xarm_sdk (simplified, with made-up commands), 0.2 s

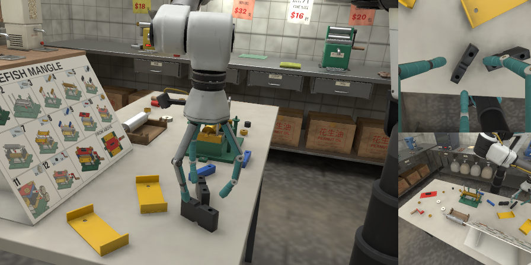R 456 -39 77, 0 -1 -100, -82 -57 1, 71, tips 0 -42 200, 37 21 200, -37 21 200. Base. Camera 628 553 413, -25 -91 -34, -97 24 6
arm.set_servo_cartesian([455.8, -38.7, 77.1, 179.5, -0.2, -55.5])
arm.set_gripper_position(346)
arm.move_thumb(0.0, -41.8, 199.7)
arm.move_index(36.6, 21.0, 199.9)
arm.move_middle(-36.5, 20.6, 199.9)
base.move(0.0, 0.0, 0.0)

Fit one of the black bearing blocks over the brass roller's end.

arm.set_servo_cartesian([456.0, -38.5, 69.4, 179.9, -0.1, -55.4])
arm.set_gripper_position(344)
arm.move_thumb(0.0, -41.6, 199.7)
arm.move_index(36.9, 21.2, 199.9)
arm.move_middle(-36.3, 20.4, 199.8)
base.move(0.1, -0.1, 0.0)
